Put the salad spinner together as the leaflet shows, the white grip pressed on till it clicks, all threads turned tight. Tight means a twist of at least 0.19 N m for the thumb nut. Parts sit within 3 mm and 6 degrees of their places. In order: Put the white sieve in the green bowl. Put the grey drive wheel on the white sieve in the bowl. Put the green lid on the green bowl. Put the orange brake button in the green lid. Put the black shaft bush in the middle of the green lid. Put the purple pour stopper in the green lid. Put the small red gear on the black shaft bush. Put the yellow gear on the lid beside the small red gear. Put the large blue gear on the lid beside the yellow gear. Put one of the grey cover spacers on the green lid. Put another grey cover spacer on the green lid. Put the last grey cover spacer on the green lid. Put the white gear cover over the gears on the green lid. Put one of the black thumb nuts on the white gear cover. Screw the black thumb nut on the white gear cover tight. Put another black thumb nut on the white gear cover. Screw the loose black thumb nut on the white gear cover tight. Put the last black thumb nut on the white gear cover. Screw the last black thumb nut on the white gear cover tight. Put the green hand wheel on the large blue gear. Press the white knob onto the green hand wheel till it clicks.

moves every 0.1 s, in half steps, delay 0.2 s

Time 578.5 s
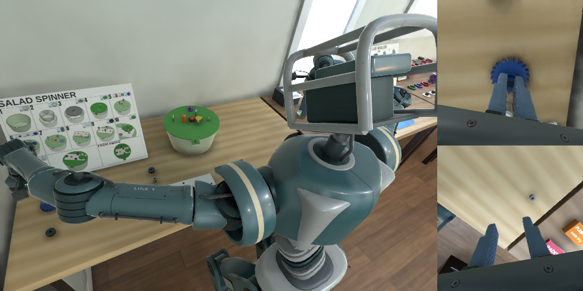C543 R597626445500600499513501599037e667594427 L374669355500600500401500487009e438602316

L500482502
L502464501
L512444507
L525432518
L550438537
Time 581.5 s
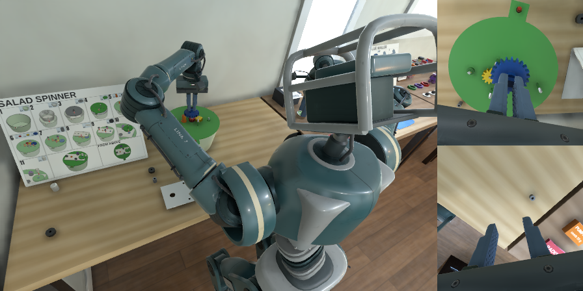C543 R597626445500600500513500599037e667594427 L487623436500600500402500483009e463572365

L541544531
L516542515
L502526501
hold
hold
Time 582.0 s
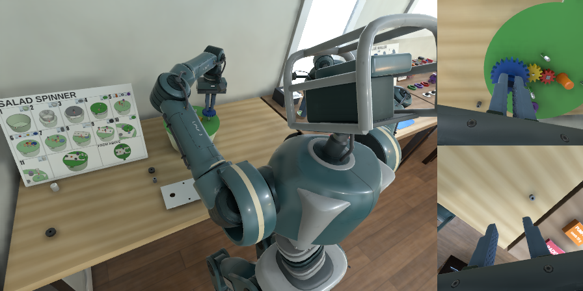C543 R598626445500600499513501599037e667594427 L502630446500600499402500482009e474575377

hold
L498502500500508500500
L498506500500514500500
L500510500500518500500
L500512500500518500500
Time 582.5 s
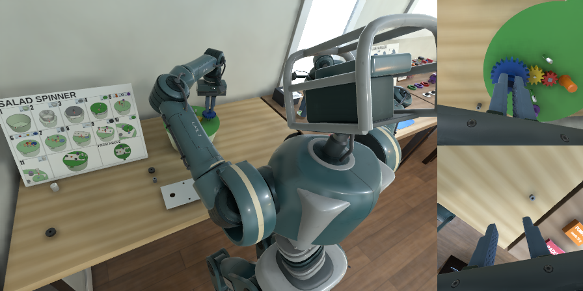C543 R597626445500600499513501599037e667594427 L502632446500600500402500482009e474576377

L500516500
L500520500
hold
L500504500
hold
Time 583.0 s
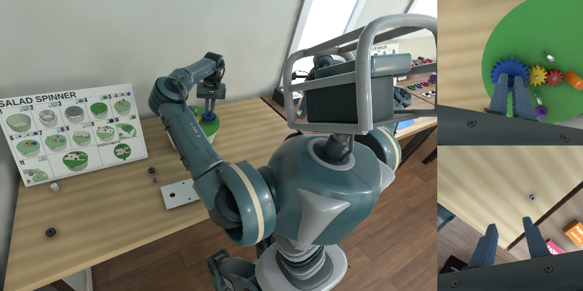C543 R597626445500600499513501599037e667594427 L502635446500600500400500495009e473578377

hold
L500506500
L500512500
hold
L500504500500500500510
hold
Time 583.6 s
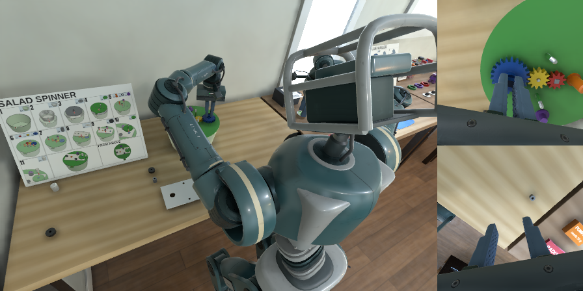C543 R597626445500600499513501599037e667594427 L502638446500600500400500495009e473579377

hold
hold
L500496500
L500482500
L497466497500502500500
L482460476498508500500
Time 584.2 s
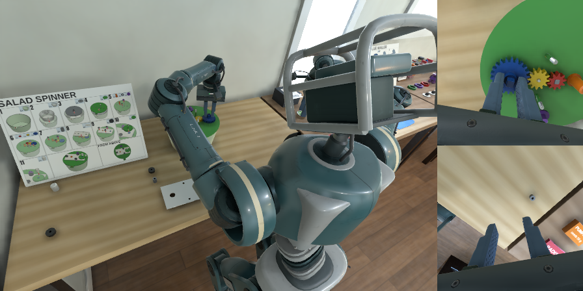C543 R597626445500600499513501599037e667594427 L502638446500600500400500495019e473579377

L463466451496514499514
L445484427494518500500
L433502412492522500500
L427516405490524500500e434500424
L427522405490524500500
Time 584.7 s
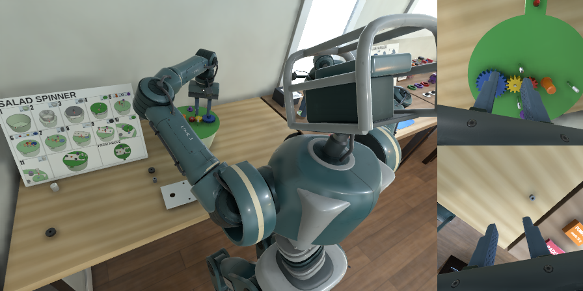C543 R597626445500600499513501599037e667594427 L493630435499600497400499505033e466575369

L430530408490524500500
L433540412490526502500
L436550417490526502500
L437558419490526502500
L437564421490526502500
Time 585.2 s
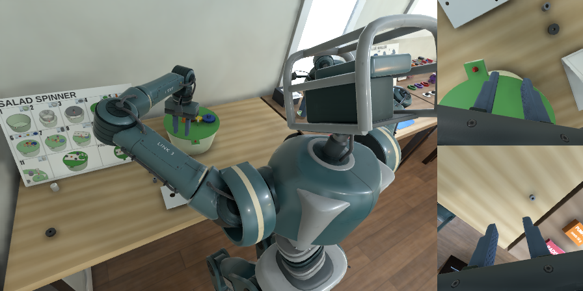C543 R597626445500600499513501599037e667594427 L475638411496599490404499528033e450578349

L439568422490524502500e471532435
L445566429493522504500
L451558436495522503500
L461546450494516501500
L473530466496510501500
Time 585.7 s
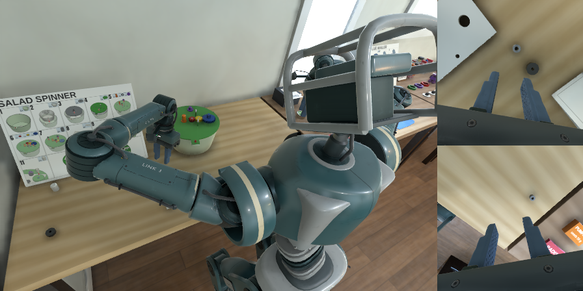C543 R597626445500600499513501599037e667594427 L459655391491598484413499549033e441587331

L485514483498506500500
hold
hold
L500500502
hold
hold
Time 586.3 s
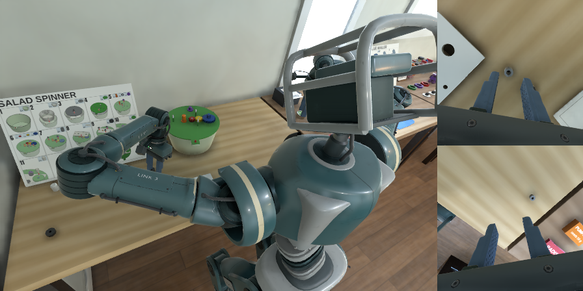C543 R597626445500600499513501599037e667594427 L454661385489598483416500555033e439592324

L502514500
L501528498
L500538494
L498540492
L496536493
L497528495
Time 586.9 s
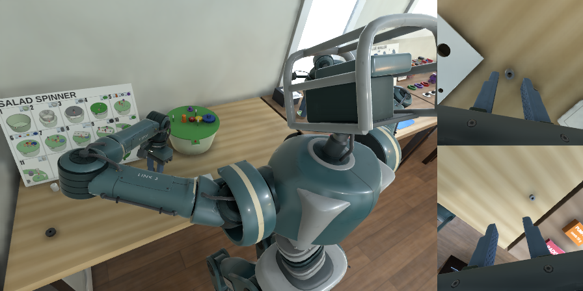C543 R597626445500600499513501599037e667594427 L454665385489598483416500555033e439593324

L497516497
hold
hold
hold
L500498500498500500467
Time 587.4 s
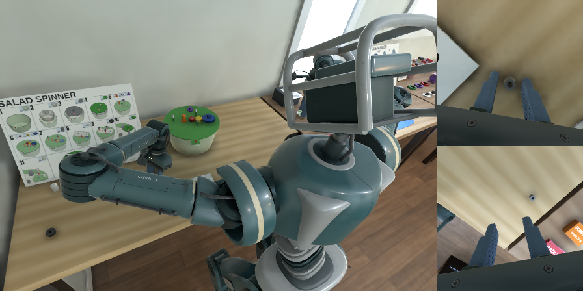C543 R597626445500600499513501599037e667594427 L454672383489598483416500555033e438596324

hold
hold
hold
hold
hold
L503492503
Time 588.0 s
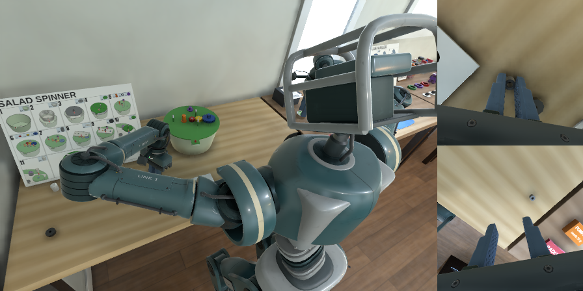C543 R597626445500600499513501599037e667594427 L454671383489598482416501555014e438595324

L503474505e502484501
L507452511
L510434516500504500500
L513424526500518500500
L515420533500540500500
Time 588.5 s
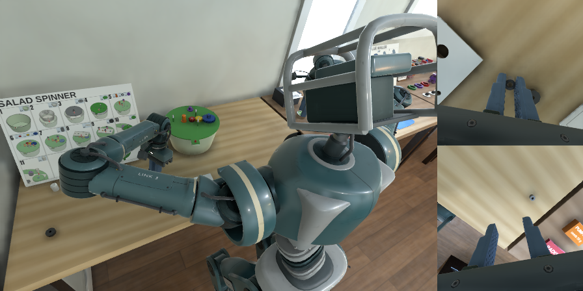C543 R597626445500600499513501599037e667594427 L454666384489598482416500555013e439593325

L517416543500558500500
L519408551500566500500e516458529
L522408556500568500500e521452534
L527412559500568500500
L531424565500568500500
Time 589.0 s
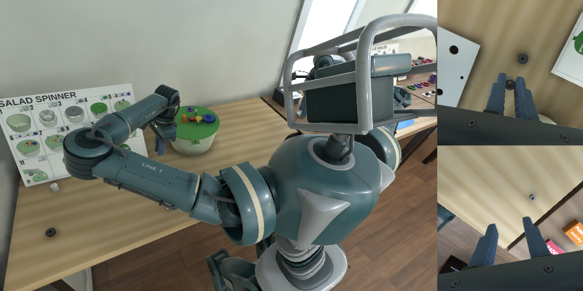C543 R597626445500600499513501599037e667594427 L458645394483598488443500582013e441584330

L533440574500570498500
L536458580500570498500
L539474583500570500500
L541488589500570500500
L545504596500570500500e536500569
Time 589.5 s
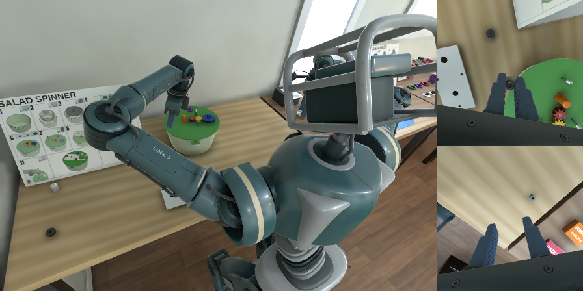C543 R597626445500600499513501599037e667594427 L468626414480598501508500600013e448576343

L548514601500568500500e541506572
L552518602502570500500e543512574
L551518597502566500500
L545518590502560500500
L535516574500548500500
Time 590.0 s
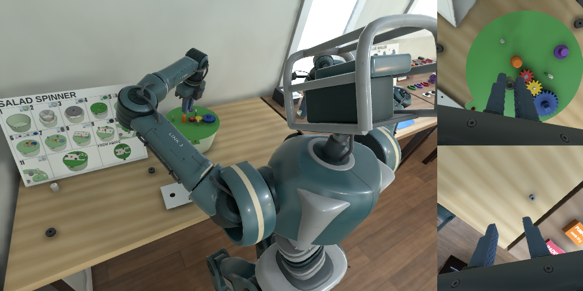C543 R597626445500600500513500599037e667594427 L480627439484598513565500576013e458577361

L525512551500534500500
L516506529502522500500
L505500513
hold
hold
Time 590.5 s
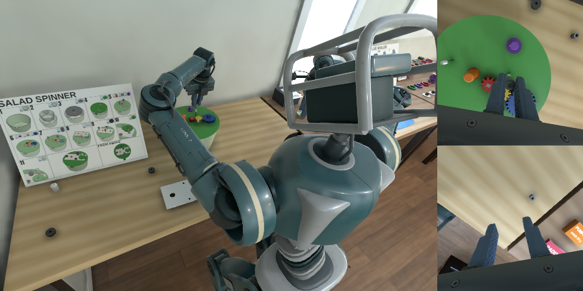C543 R597626445500600499513501599037e667594427 L488630453490598518586500551013e466581373

hold
L498510499
L498518499
L498522499
L500520500
L500512500
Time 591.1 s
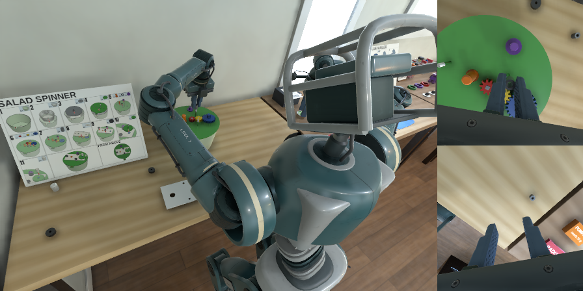C543 R597626445500600499513501599037e667594427 L487633454490598518586500551013e466582373

hold
hold
L500510500
L500522500
L500528500
L500526500
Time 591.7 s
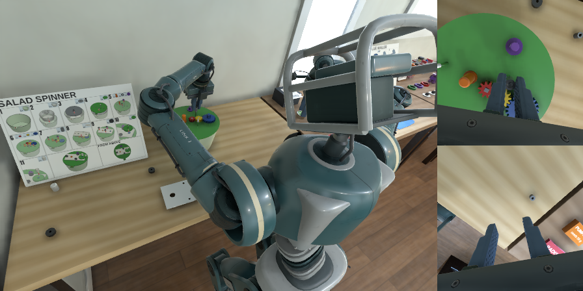C543 R597626445500600499513501599037e667594427 L487635454490598518586500551013e465584374

L500522498
L500518498
L498510500
L500504500500500500511
hold
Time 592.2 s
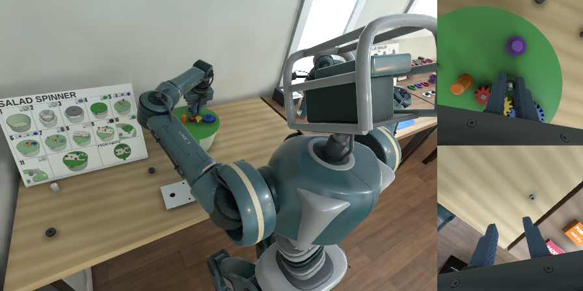C543 R597626445500600499513501599037e667594427 L487641453490598518586500551013e464587374

L500502500
hold
R500502500502498500496 L500496500
R503514505501496498500 L500482500
R507530513499492494500 L500464500
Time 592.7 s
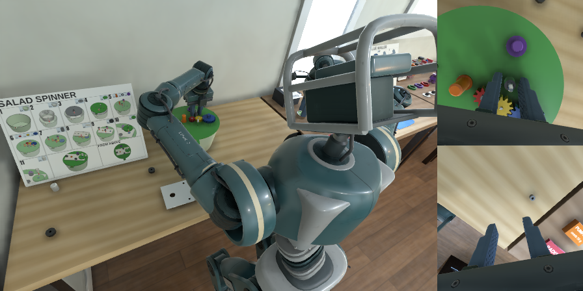C543 R597626445500600499513501599037e667594427 L487642453490598518586500551024e464587374

R510554522498486490500 L499444494
R514572530499480488500 L496436483
R517586535500476485500 L485450450498502499500
R517594537502474483500 L477474417493502496500
R515590535502474483500 L470492396490502494500e442488424
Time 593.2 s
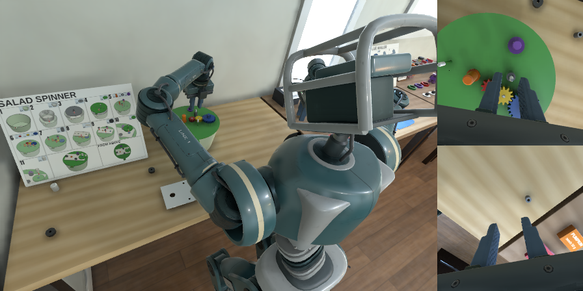C543 R599637449506600499503500600033e667597428 L487632452490598518586499551024e464582372

R515580533502478485500 L469496390490504494500
R513560528501484489500e488508509 L470498388491504496500
R509540518500488494500 L470498388491502496500
R502520510501494498500 L470498388490502494500
L470498386488504495500
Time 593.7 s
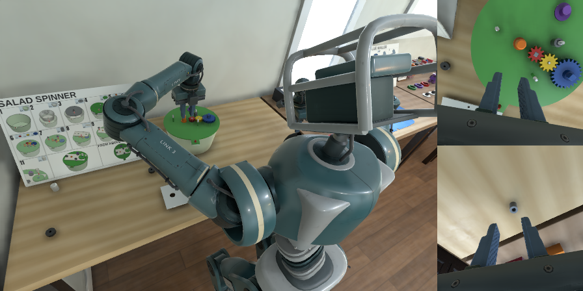C543 R603657458518598503483500599033e664603431 L480628429493599513588500548024e450580352

L470496388488504495500
L470496390491502496500
L472498396491502496500
L474498405491504496500
L480498427493502496500
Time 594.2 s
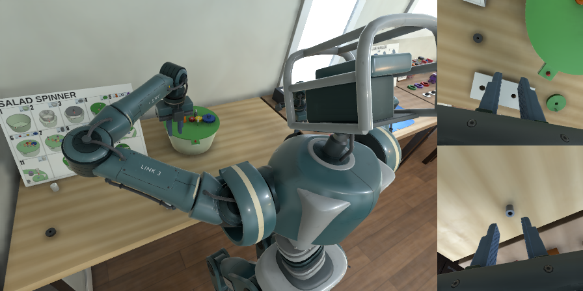C543 R604661459520598504479500598033e664603431 L473627401497600506589500546024e441585328

L487498450495502497500
L494500475
hold
hold
hold
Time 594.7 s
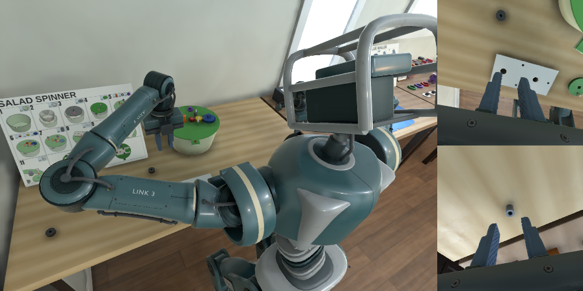C543 R604661459520598504480500598033e664603431 L467626381500600501590500544024e439590314

R500514500
R500528502
R502542501
R505546503
R507540502
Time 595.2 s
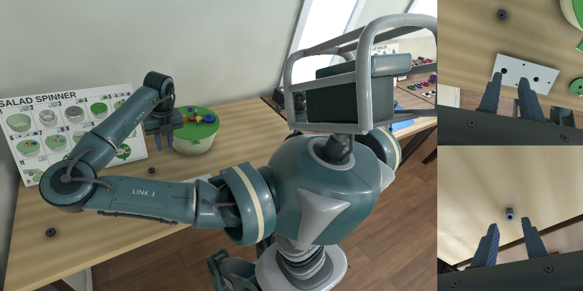C543 R604665460520598504480500598033e663604431 L467626381500600500590500544024e439590314

R506530500
R504516501
hold
R500500500
hold
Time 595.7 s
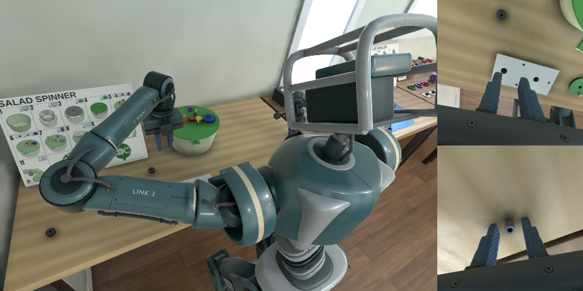C543 R605673460520598504480500598033e664607431 L467626381500600500590500544024e439590314

hold
hold
R500500500500500500467
hold
hold
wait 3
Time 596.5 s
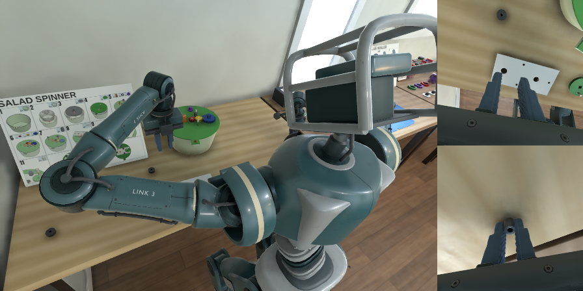C543 R605673460520598504480500598014e664607431 L467626381500600500590500544024e439590314

R498490499
R494472500
R484450500500498500500
R468434504500492500500
R444428514500484500500
R420434526500476500500e428468541
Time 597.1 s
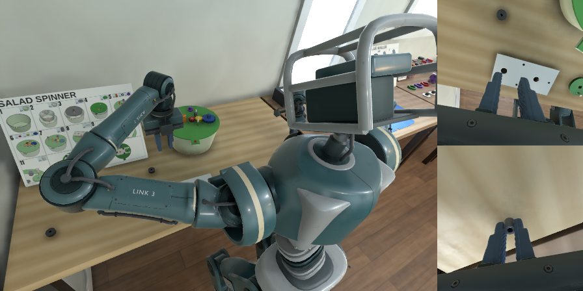C543 R604669460520598504480500598013e663605432 L467626381500600500590500544024e439590314

R401438533500470500500
R397440534500468500500
R395440534500466500500
R399440533500468500500
R397440534500468500500
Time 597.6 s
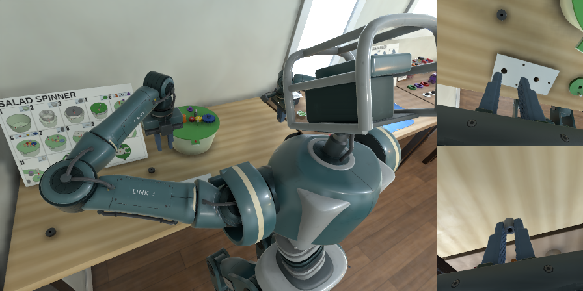C543 R585651465519598508461500592013e645598441 L467626381500600500590500544024e439590314

R397442534502468500500
R399442533502466501500
R404444530500468502500
R420452526500474502500
R441466521502482500500
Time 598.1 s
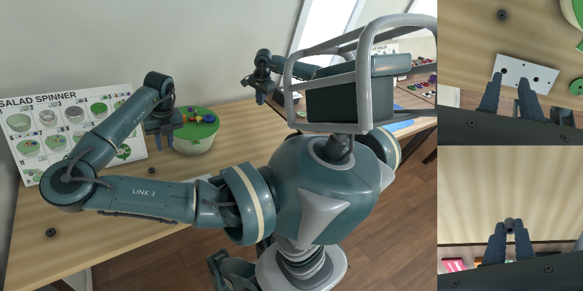C543 R556634474516598513433501575013e619590445 L467626381500600500590500544024e439590314

R464480513502488500500
hold
hold
hold
R500500500 B500500504
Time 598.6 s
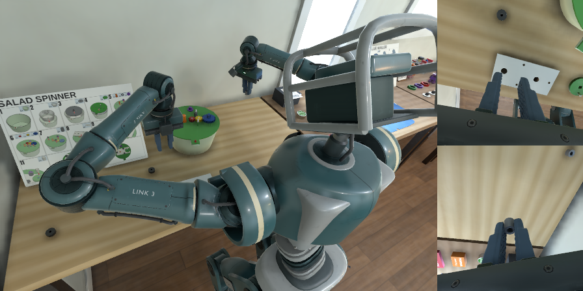C543 R542626478514598516423500564013e604586442 L467626381500600500590500544024e439590314

B500502514
B501504528
B502506543
B502507556
B502509565
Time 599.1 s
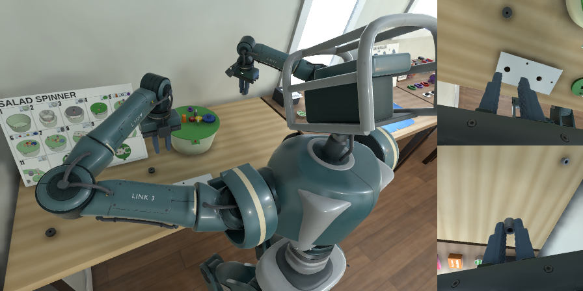C543 R536626477513598517421500561013e599586443 L465626377500600500588500547024e439590308

B502510571
B502510575
B502510575
B502509571
B502509564
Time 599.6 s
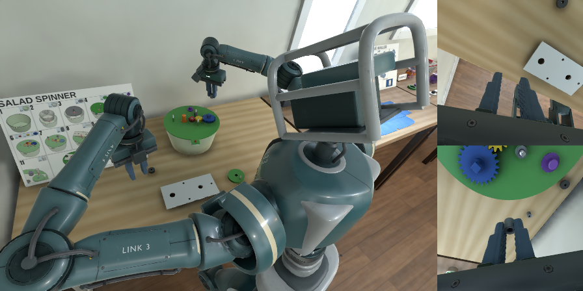C543 R502626465509598519410500543013e567586445 L454626352500600500576500565024e444590276

B501507554
B501506542
B501503527
B501501513
hold
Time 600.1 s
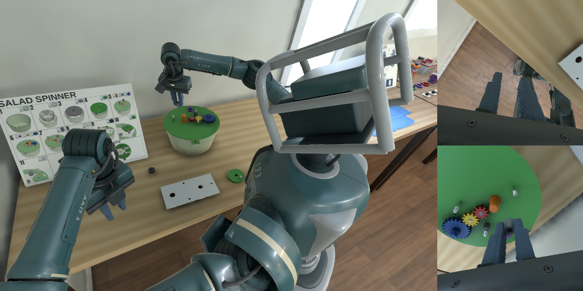C543 R467626442504598521402500519013e539586440 L448627321500600501558500581024e455590249

hold
hold
hold
hold
hold
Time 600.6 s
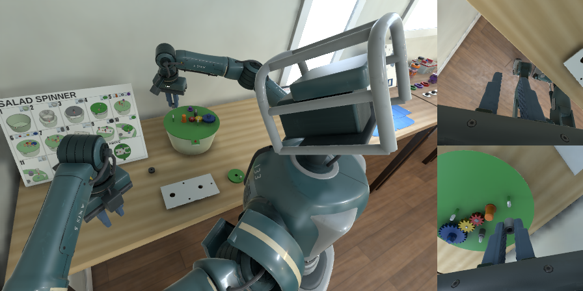C543 R464626440504598521401500517013e536586440 L448626319500600500556500583024e457590246

R500510500
R500520500
R500524500
R500522500
R500514500
R500506500
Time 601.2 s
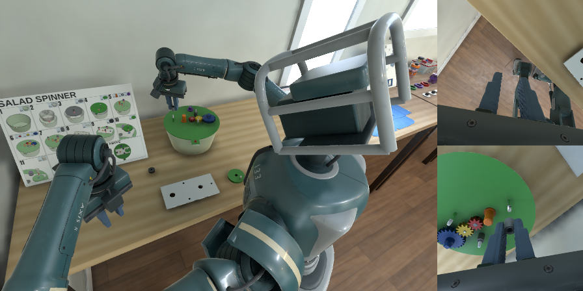C543 R464630440504598521401500517013e536588440 L448626319500600500556500583024e457590246

hold
hold
R497508495
R494516491
R494522493
R500522498
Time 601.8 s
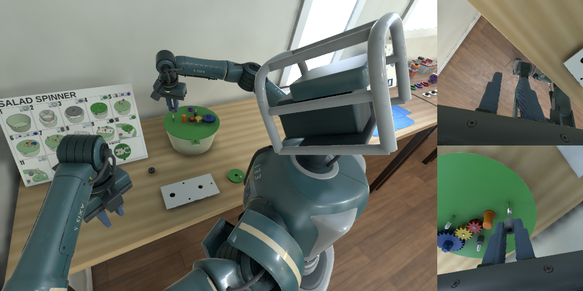C543 R464631440504598521401500517013e536589440 L448626319500600500556500583024e457590246

R500514500
hold
R500500500
hold
R500502500
